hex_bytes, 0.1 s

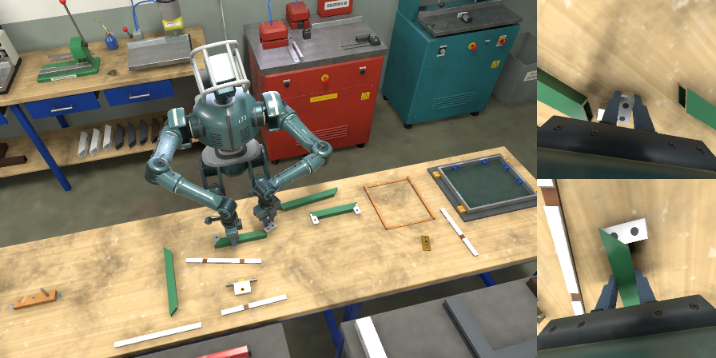R -217 1333 903, 0 100 -1, -21 1 98, 30. L -72 1336 991, 0 100 1, 80 -1 60, 22. Base. Camera 2250, -4 73 68, 100 5 0

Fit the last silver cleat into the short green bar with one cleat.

800800800800800800FFF8037D27FA800800800FFF800800800
